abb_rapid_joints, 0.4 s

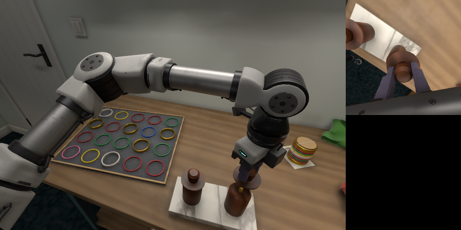R joints 3 111 89 90 69 91 -146, 580 -417 170, 0 0 -100, 79 -61 0, 31. Torso joints 581. Base. Camera 285 -335 538, 75 29 -60, 34 -94 -2
MoveAbsJ [3.5,111.4,88.9,90.1,68.8,91.0,-146.3], vmax, fine, tool0;
g_MoveTo 30.6;
Set_torso [581.3];
Set_base [0.0,0.0,0.0];

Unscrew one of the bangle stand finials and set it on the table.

MoveAbsJ [7.0,105.2,87.9,78.8,75.7,94.7,-84.9], vmax, fine, tool0;
g_MoveTo 21.6;
Set_base [0.1,0.0,0.0];
